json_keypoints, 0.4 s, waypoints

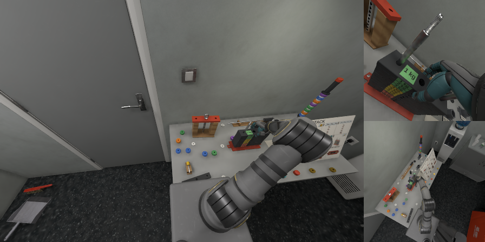R 417 -363 167, 2 1 -100, 100 -8 2, 47, tips 13 12 105, 18 70 105, 3 73 105. Base. Camera 17 148 790, 66 -8 -75, -12 -99 0
{"arm": {"points": [414.6, -364.7, 286.6, 383.6, -360.7, 166.0, 450.0, -365.8, 167.2], "thumb": [12.6, 12.2, 104.7], "index": [17.5, 70.1, 105.4], "middle": [3.4, 72.7, 105.4]}, "base": [0.0, 0.0, 0.000]}

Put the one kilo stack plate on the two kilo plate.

{"arm": {"points": [446.5, -357.3, 336.6, 404.3, -353.1, 216.2, 491.1, -360.6, 217.1], "thumb": [12.5, -1.5, 104.7], "index": [17.6, 81.2, 105.5], "middle": [3.4, 83.8, 105.4]}, "base": [-0.8, 0.6, 0.001]}
